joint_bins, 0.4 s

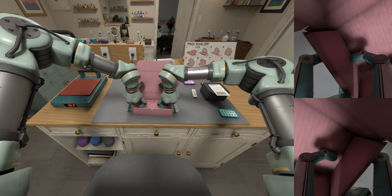R joints 104 24 -108 99 -119 101 -44, 518 -129 876, 11 -17 -98, -6 -98 16, 37, tips 0 -24 130, 24 14 132, -24 14 133. L joints 120 16 -130 102 -92 64 -35, 519 83 881, 17 1 -99, -3 -100 -2, 35, tips 0 30 133, 22 -12 132, -18 -11 133. Torso joints 266. Base. Head 1 41. Camera 110 1 1310, 75 1 -66, 2 -100 0

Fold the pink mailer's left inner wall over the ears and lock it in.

128 128 128 128 128 128 128 69 128 128 128 128 128 128 128 128 128 124 134 131 125 136 128 117 57 128 131 129 128 128 128 131 130 128 128 128 128 128 128 128
